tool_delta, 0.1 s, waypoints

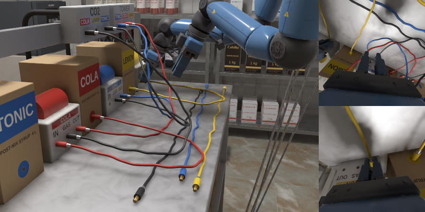R -57 313 1293, -40 91 11, -26 0 -97, 12. L 58 228 1045, -43 89 16, 1 18 -98, 21. Base. Camera 364, 0 31 95, 100 0 0

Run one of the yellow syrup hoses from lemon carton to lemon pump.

R481499504500496500488 L498500502500500501500 B500500500
